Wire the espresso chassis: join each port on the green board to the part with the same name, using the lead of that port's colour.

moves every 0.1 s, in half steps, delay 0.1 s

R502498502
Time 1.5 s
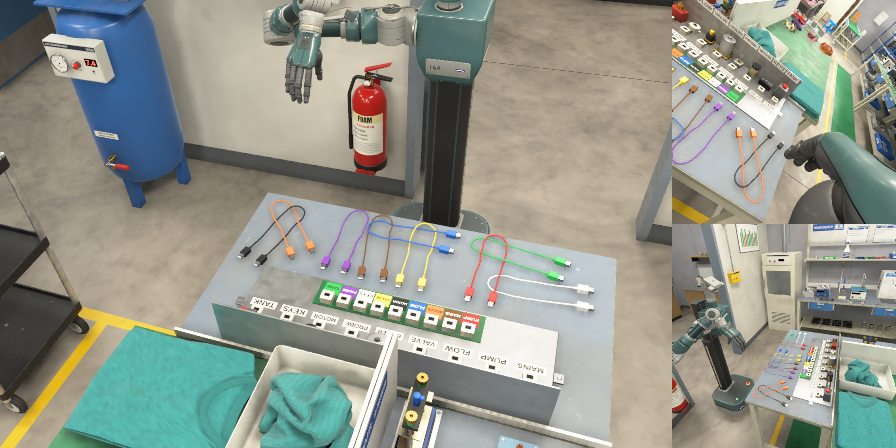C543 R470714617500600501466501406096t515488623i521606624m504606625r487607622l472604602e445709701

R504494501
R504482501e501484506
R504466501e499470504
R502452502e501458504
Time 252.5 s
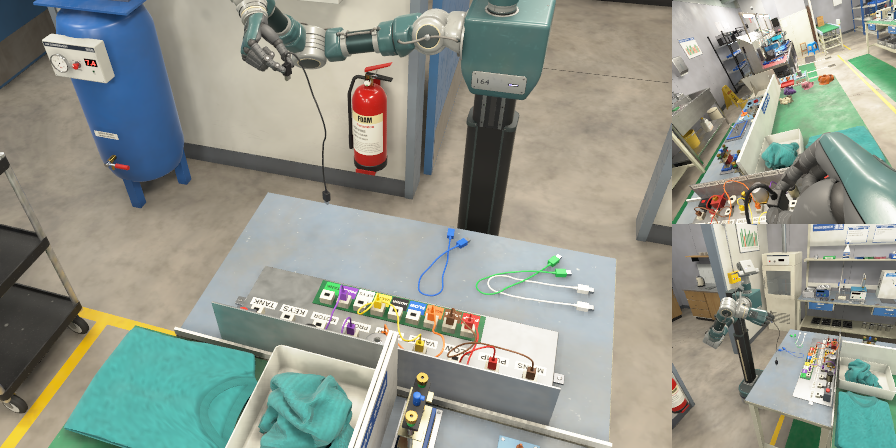C543 R459668560567560456445500416005t514531625i516559625m506544564r490542557l478541552e470700650

R490590504533494554500t503525491i504477490
R494610500524498541500t503523492i504479491
R502624490512512519500t503519494i500481492m500500499r500500499l500500499e524592502
R514628479501528504500t505513496i495485494e538610509
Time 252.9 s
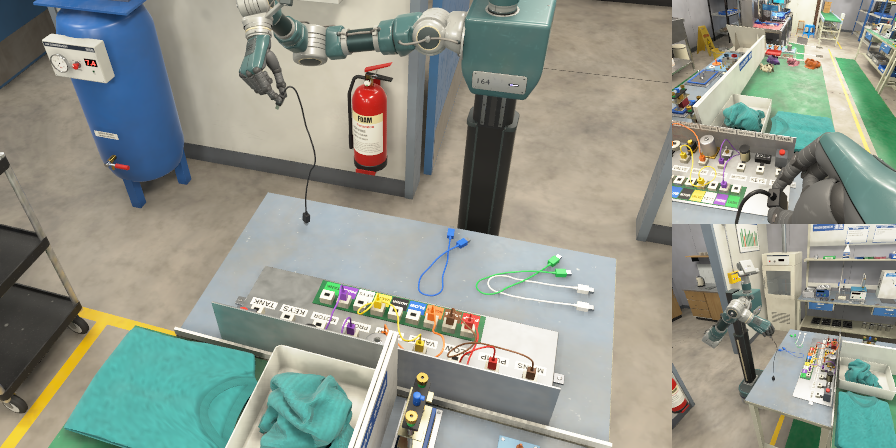C543 R455689562542588476450500414004t513533624i523558626m507545563r490543556l478542551e471702651

R531624469495544494500t510511497i492485493
R547618459492552491500t511514496i500485494
R560608447489554491500t506516495i502487495
R568600438490552493500
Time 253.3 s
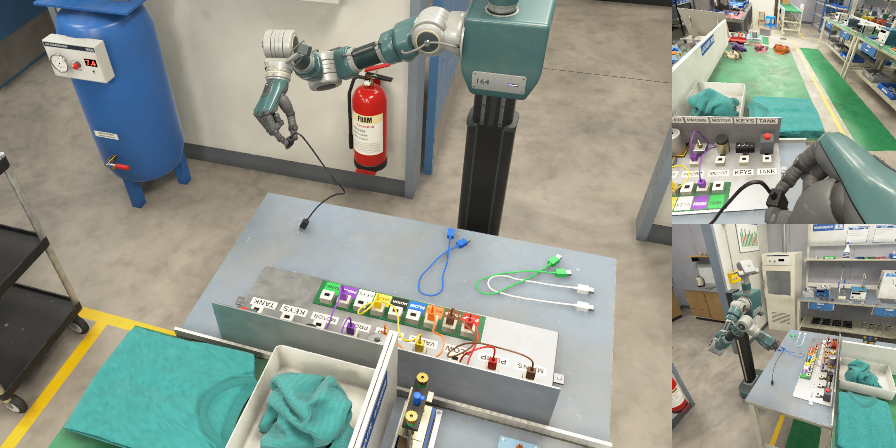C543 R459715556535587465429500430006t517531625i516558625m507545562r490543555l478542550e480723653

R572586428490548493500t499516495e534560475
R578576423489544494500e532560449
R583566416489544497500e536568424
R586560413489544497500
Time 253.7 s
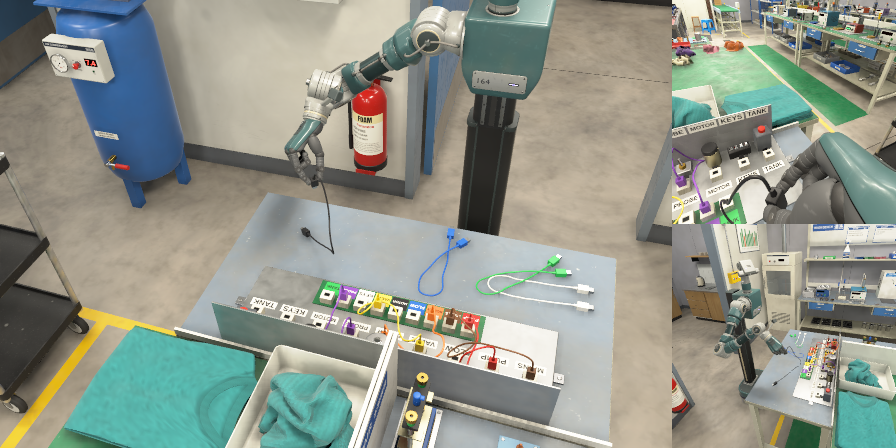C543 R473733541524582449409501458006t518531625i516559625m507545562r490543555l478542550e487736648

R589552410489546497500
R592548408490546498500
R590546406490546498500
R590548406489546500500t499515496i502485495e600542378
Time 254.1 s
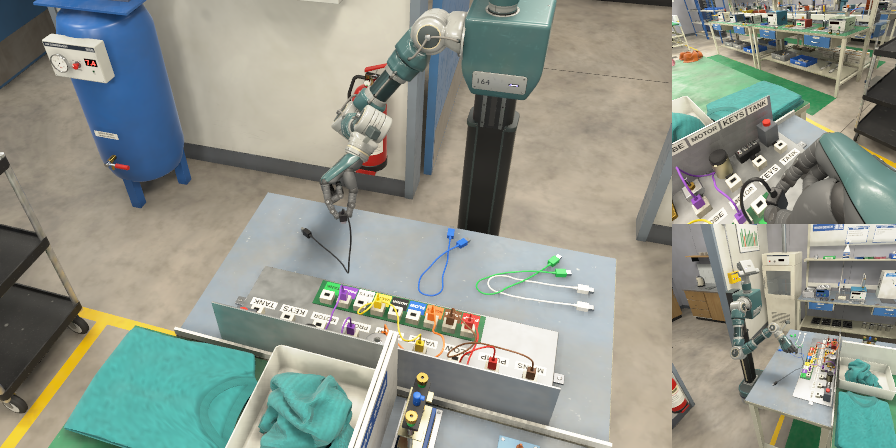C543 R490744522508578438401500488006t517531625i516559625m507545562r490543555l478542550e500751625

R589552407490544501500e602528390
R584558409491542502500e602516398
R576570414491538502500e597506413
R567582422491530502500e585500430
